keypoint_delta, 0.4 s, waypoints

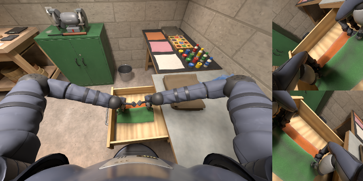R 89 628 327, 4 99 -16, -24 17 96, 2, tips 22 29 124, 21 47 125, 7 45 125, -13 47 122, -27 49 109. L -94 628 309, -2 99 -17, -9 -17 -98, 1, tips 11 -31 123, 21 -47 124, 2 -48 126, -12 -47 122, -27 -49 109. Base. Head 0 53. Camera 1367, 0 80 61, 100 0 0

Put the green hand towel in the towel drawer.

R497525535497503510499501502t497532487i497482491m497492495r500500500l500500500 L495526533502501510502499502t507468487i497517491m504511494r500500500l500499500 B500500501 E500500
